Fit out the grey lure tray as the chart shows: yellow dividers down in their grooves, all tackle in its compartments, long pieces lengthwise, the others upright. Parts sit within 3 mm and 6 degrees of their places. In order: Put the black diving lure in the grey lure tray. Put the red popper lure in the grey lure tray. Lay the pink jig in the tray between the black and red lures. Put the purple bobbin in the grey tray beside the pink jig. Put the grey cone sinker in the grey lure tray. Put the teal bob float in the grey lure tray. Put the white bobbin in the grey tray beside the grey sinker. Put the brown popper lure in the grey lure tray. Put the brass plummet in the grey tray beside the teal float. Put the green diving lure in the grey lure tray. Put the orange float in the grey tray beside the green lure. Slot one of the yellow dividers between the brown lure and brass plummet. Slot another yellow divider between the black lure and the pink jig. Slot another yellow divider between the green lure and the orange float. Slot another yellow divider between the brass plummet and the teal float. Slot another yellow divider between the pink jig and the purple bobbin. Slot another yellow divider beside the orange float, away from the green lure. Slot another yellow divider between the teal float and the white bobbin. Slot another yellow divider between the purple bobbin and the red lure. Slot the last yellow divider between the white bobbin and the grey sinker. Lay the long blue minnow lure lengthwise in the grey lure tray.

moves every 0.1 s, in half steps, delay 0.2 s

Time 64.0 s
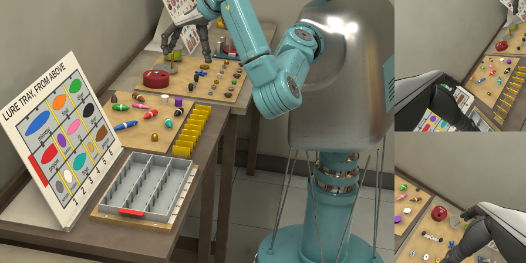C527 R516660774501600500412501548096t515488623i521606624m504606625e574620826 L500642650500600500588500452096t515512623i521394624m504394625e553648604

hold
R502494499 L502494499
R502478499e506478498 L504480498e476500505
R502460499501500502500e510464494 L504462498501500502500e455496512
R502464499e509468496 L502466499e467490509
R502474499e507476497 L500474500e483486507
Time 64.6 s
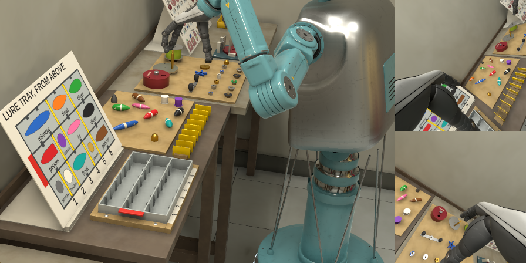C527 R517657774500600500412500548096t515488623i521606624m504606625e574618826 L500640650500600500588500452096t515512623i521394624m504394625e551648605

R500476500e507476495 L500474500e489480505
R500472500e508472494 L500472500e493476503
R500470500e508468493 L500470500e494474502
R500466500e510462494 L498464501e491468504
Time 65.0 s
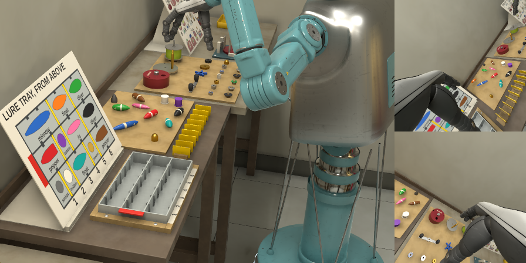C527 R517650774500600500412500548096t515488623i521606624m504606625e576612824 L501633650499600500588501452096t515512623i521394624m504394625e546645606

R498464501e512460493 L498462501e492464506
R496470502e510462494 L498470501499500498500e493470505
R496486502499500498500e506480498 L496486502e493488505
Re502494499 Le493498505
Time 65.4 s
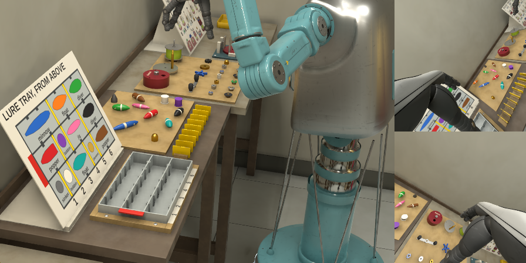C527 R517644774500600500412500548096t515488623i521606624m504606625e578604823 L500626650499600500588501452096t515512623i521394624m504394625e544638607

R498504501
hold
hold
hold
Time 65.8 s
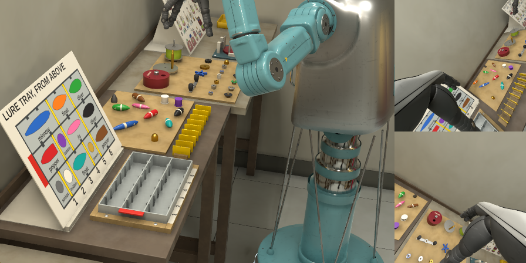C527 R516642774501600500412501548096t515488623i521606624m504606625e579602823 L500625650500600500588500452096t515512623i521394624m504394625e543637608

B500504502
B500511508
L499500498 B501521514
B501530521
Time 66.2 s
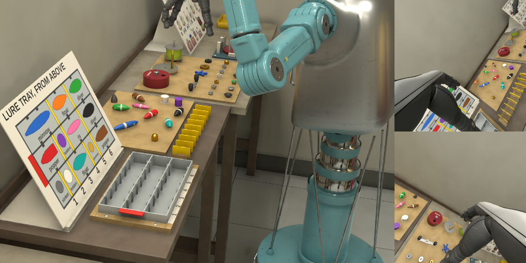C527 R516642773500600500412501548096t515488623i521606624m504606625e579602822 L500624649500600500588500452096t515512623i521394624m504394625e543637607

B501539526
B500546531
B500552536
B500558540
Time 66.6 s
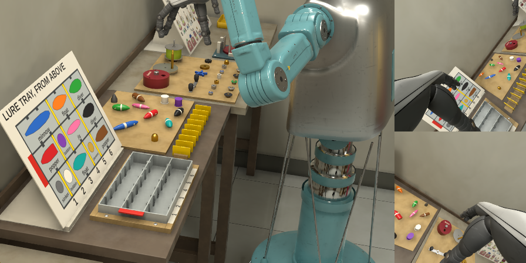C527 R505642752501600500409501542096t515488623i521606624m504606625e566602808 L498624628500600500591500458096t515512623i521394624m504394625e544637592

B500562542
B500565544
B500567546
B500567546
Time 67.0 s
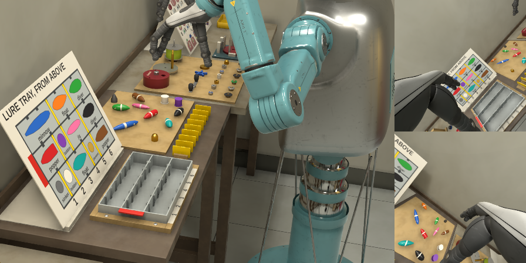C527 R491642719501600500405501531096t515488623i521606624m504606625e544602778 L498624594500600500595500468096t515512623i521394624m504394625e548637560

B500566545
B500564544
B500561542
B500556538
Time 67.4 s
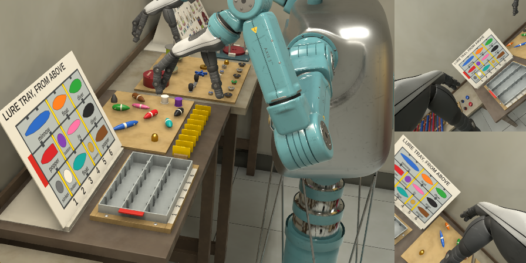C527 R478642667501600500401501516096t515488623i521606624m504606625e523602739 L504624546500600500599500484096t515512623i521394624m504394625e557637525

B501550534
B501542529
B500535524
B500527518
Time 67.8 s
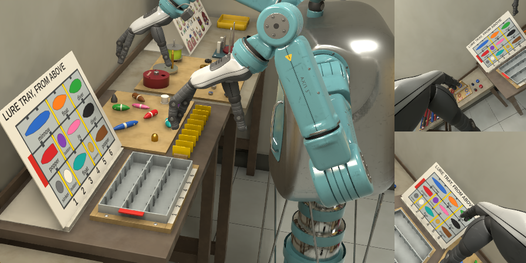C527 R473642629501600500400501505096t515488623i521606624m504606625e509602704 L513625511500600500600500495096t515512623i521394624m504394625e569637495

B501517512
B501508506
hold
hold
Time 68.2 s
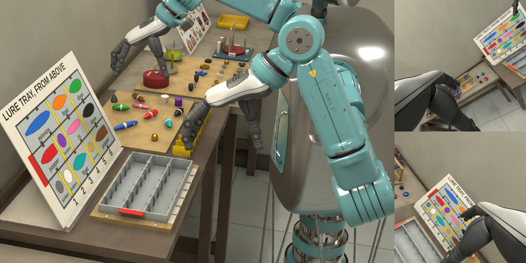C527 R473642613501600501400501500096t515488623i521606624m504606625e504601687 L519625497500600500600500500096t515512623i521394624m504394625e576637482

hold
hold
hold
R502500499499500498500
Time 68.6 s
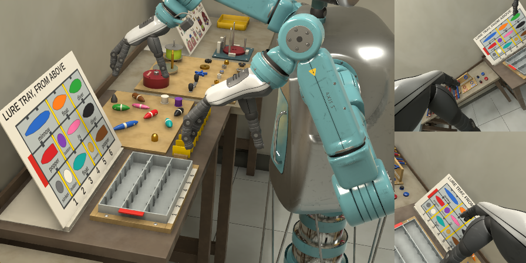C527 R473642613501600500400501500096t515488623i521606624m504606625e504602686 L518624497500600500600500500096t515512623i521394624m504394625e577637481

R506504498496500495500
R510512494489502489500
R518518491482504482500e501508517
R527520487472504475500e500512526
R537520480465506467500e499520529
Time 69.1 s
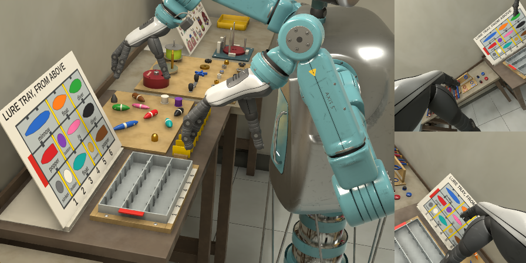C527 R474643613503600498400503500096t515488623i521606624m504606625e503603687 L519624497500600500600500500096t515512623i521394624m504394625e577637481

R545518477458512457500e498528533
R550510475454516450500e501530539
R556500473448520441500e502536542
R556484473444526432500e505542550
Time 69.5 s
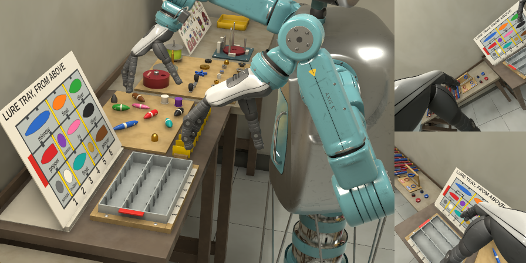C527 R482647607527592472404528502096t515488623i521606624m504606625e503607693 L518624497500600500600500500096t515512623i521394624m504394625e577637481

R552466474441532425500e509544555
R544448480438538417500e515544557
R528430489436544407500e520544559
R506416504437548398500e525550561
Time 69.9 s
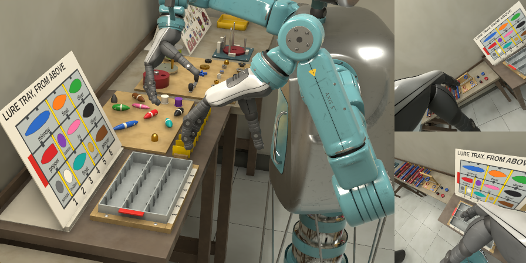C527 R495643600553553434428569498096t515488623i521606624m504606625e505615703 L518624497500600500600500500096t515512623i521394624m504394625e577637481

R480408519438550391500e530552561
R452410537440554386500e537550563
R424420557442556379500e543548562
R403440579442556375500e549544562
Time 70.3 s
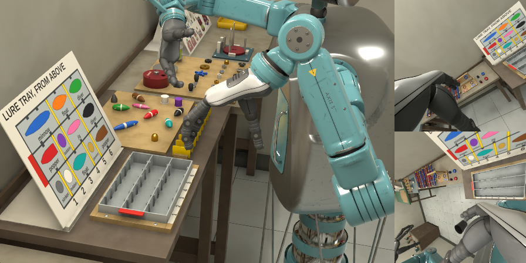C527 R496623599536480409486596474096t515488623i521606624m504606625e510624715 L518624497500600500600500500096t515512623i521394624m504394625e577637481

R389468599441556373500e551542557
R383502615443554372500e558538556
R386536627446554373500
R400566636447554375500
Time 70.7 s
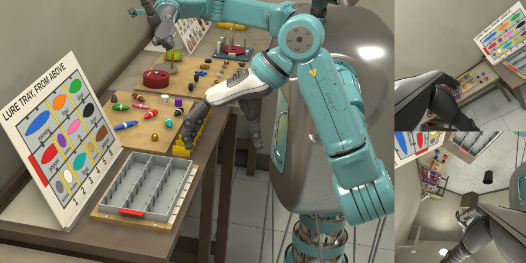C527 R474608615460444427542560431096t515488623i521606624m504606625e519633728 L519624497500600500600500500096t515512623i521394624m504394625e577637481

R422594638448554379500
R447614634450554384500
R474628627454554389500e562508535
R503632618459552394500e557504528
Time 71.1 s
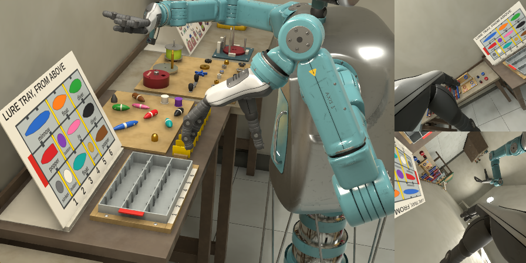C527 R451623645405491471530487405096t515488623i521606624m504606625e533638739 L519624497500600500600500500096t515512623i521394624m504394625e577637481

R528632605462552401500
R549622592467550410500
R561610581472548416500
R570594566477544423500
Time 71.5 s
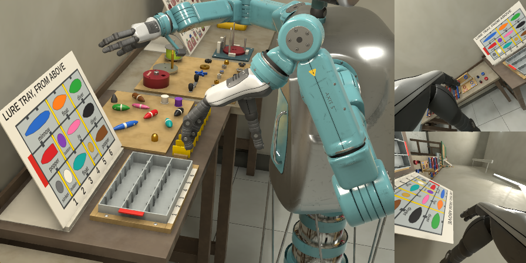C527 R451654672420560499469457416096t515488623i521606624m504606625e546638746 L518624497500600500600500500096t515512623i521394624m504394625e577637481

R574580554481540432500
R574564543485534443500
R568550535489528453500
R558536526492524460500
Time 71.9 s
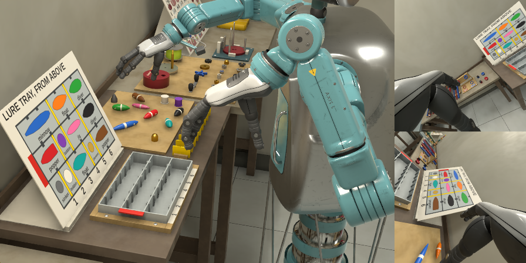C527 R467676687465594504424474441096t515488623i521606624m504606625e555635749 L518624497500600500600500500096t515512623i521394624m504394625e577637481

R544526519494518470500
R531516511496512480500
R518508506499506487500
hold
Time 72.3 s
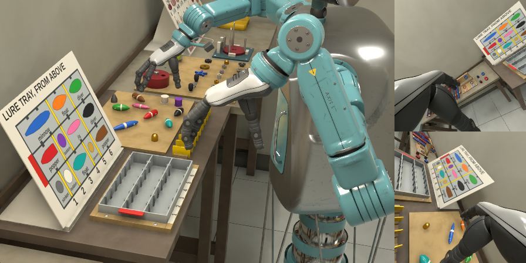C527 R481684693495600501410495457096t515488623i521606624m504606625e560632751 L518624497500600500600500500096t515512623i521394624m504394625e577637481

hold
R498500501
hold
hold
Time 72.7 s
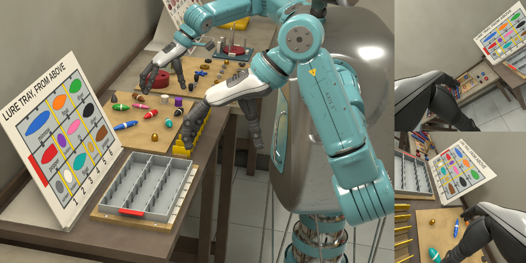C527 R484686693500600500409500460096t515488623i521606624m504606625e560632751 L518624497500600500600500500096t515512623i521394624m504394625e577637481

R499500503
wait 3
B501498500
B507492500
B514484500
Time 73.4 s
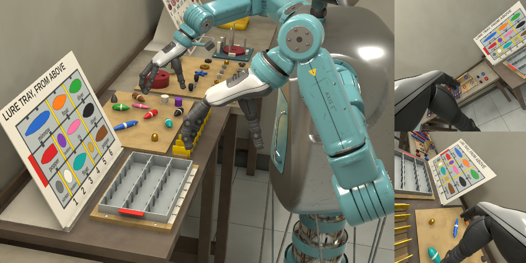C527 R483686694500600500409500459096t515488623i521606624m504606625e561632751 L518624497500600500600500500096t515512623i521394624m504394625e577637481

B516482500
B510488500
hold
hold
